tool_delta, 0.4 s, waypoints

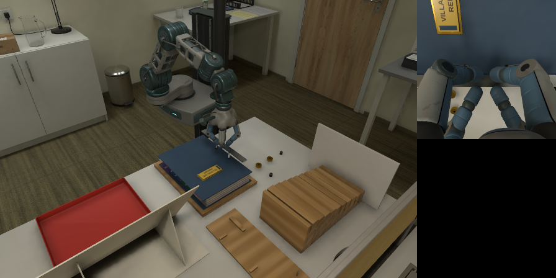R 51 724 966, 0 100 0, 13 0 99, 23, tips 0 -20 155, 20 0 155, 0 22 155, -22 0 155. Base. Camera 1597, 0 59 81, 100 1 0

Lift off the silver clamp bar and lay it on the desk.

R500500491500500500485t500527482i461500468m500459468r543500467 B500500500
